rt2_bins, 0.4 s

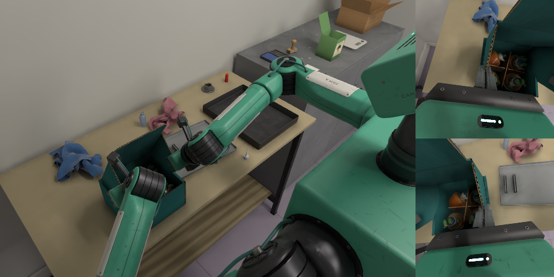R 577 72 196, 67 3 -74, 4 -100 0, 3. L 574 255 196, 67 1 -74, 0 -100 -1, 3. Base. Camera 31 467 906, 52 -52 -68, -68 -74 4

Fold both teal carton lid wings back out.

0 132 129 135 128 133 125 245 132 127 135 128 134 130 243 128 128 128
